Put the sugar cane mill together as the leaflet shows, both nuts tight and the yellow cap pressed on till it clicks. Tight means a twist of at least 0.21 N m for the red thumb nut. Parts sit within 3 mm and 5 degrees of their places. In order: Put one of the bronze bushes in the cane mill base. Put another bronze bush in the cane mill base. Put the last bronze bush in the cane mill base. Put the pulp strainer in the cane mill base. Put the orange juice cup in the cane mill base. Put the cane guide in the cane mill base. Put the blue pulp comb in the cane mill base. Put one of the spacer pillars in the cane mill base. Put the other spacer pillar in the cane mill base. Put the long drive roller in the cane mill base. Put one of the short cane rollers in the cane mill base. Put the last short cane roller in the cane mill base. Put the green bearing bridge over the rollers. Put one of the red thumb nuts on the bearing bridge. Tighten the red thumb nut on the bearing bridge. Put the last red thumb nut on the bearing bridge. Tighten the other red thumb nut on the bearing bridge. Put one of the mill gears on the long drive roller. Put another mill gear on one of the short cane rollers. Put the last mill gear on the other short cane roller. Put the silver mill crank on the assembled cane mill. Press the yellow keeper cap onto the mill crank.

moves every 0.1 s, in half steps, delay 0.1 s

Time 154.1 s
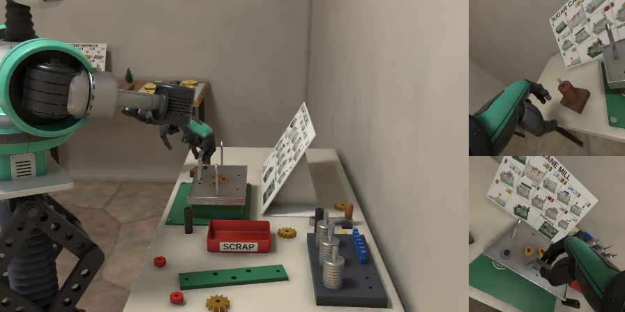C519 R472633634495600505600505498007t514536624i523558625m506558625r490543556l478542551e463570549 L447642699526596515418530451044t515483625i524424625m507424625r490460566l479461560e337570669

R501506498508498509500
R498502499
hold
hold
hold
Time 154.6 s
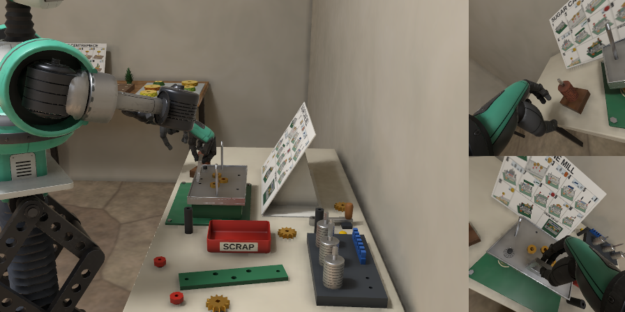C519 R472634634489599510599511499007t514536624i523558625m506558625r490543556l478542551e465572545 L447642699526596515418530451044t515483625i524424625m507424625r490460566l479461560e337570669

R498498499496502492500
R497498500493504486500t502515495
R496498502491504482500
R497498500491504482500e479514519
R497500500492502488500
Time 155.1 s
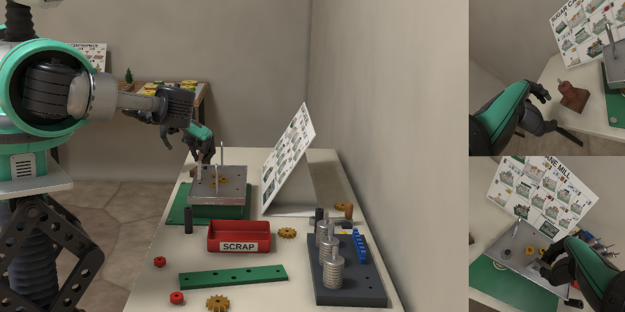C519 R472634634498600505600502497007t515536624i523558625m506558625r490543556l478542551e462572548 L447642699526596515418530451044t515483625i524424625m507424625r490460566l479461560e337570669

R498500499497502495500
hold
hold
R498498499
hold
